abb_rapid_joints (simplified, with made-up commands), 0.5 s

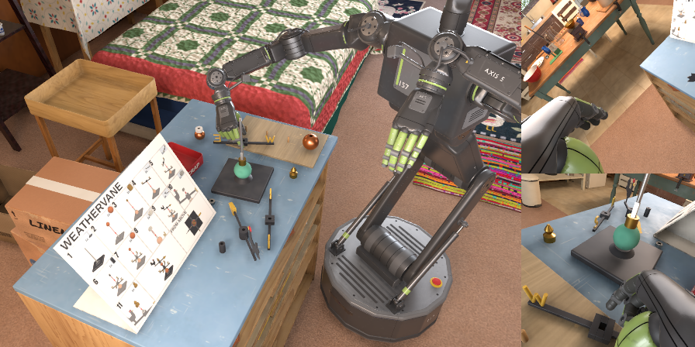R joints 30 61 -35 61 113 -81 -63, 407 -424 29, -31 27 -91, 63 78 2, 39, tips 15 8 124, 15 79 125, 6 43 74, -10 39 64, -21 39 59. L joints 125 49 -88 128 89 -102 94, 383 178 390, 0 0 -100, -95 -31 0, 96, tips 15 12 123, 21 -106 124, 4 -106 125, -13 -107 122, -28 -104 102. Torso joints 428. Base. Camera 1077 639 1059, -42 -59 -69, -81 58 -1
T_ROB_R: MoveAbsJ [30.0,61.1,-34.5,60.6,113.4,-81.0,-63.4], v10, fine, tool0;
T_ROB_R: g_MoveTo 38.7;
T_ROB_R: Set_thumb [15.0,7.6,123.8];
T_ROB_R: Set_index [14.8,79.3,125.3];
T_ROB_R: Set_middle [6.4,43.3,73.6];
T_ROB_R: Set_ring [-9.6,39.1,64.0];
T_ROB_R: Set_little [-21.2,39.0,58.9];
T_ROB_L: MoveAbsJ [125.2,48.9,-87.8,128.3,88.8,-102.3,93.9], v10, fine, tool0;
T_ROB_L: g_MoveTo 96.0;
T_ROB_L: Set_thumb [15.0,12.0,123.1];
T_ROB_L: Set_index [21.1,-105.6,124.2];
T_ROB_L: Set_middle [4.0,-106.2,125.3];
T_ROB_L: Set_ring [-12.6,-106.9,121.5];
T_ROB_L: Set_little [-28.1,-104.4,102.2];
Set_torso [427.5];
Set_base [0.0,0.0,0.0];

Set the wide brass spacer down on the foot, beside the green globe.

T_ROB_R: MoveAbsJ [28.2,65.3,-31.6,70.6,115.1,-73.9,-49.0], v100, fine, tool0;
T_ROB_R: g_MoveTo 32.8;
T_ROB_R: Set_thumb [14.9,13.6,124.8];
T_ROB_R: Set_index [14.6,79.8,125.3];
T_ROB_R: Set_middle [6.4,43.7,74.3];
T_ROB_R: Set_ring [-9.6,40.3,66.0];
T_ROB_R: Set_little [-20.9,39.0,58.9];
Set_base [0.2,-0.1,0.0];
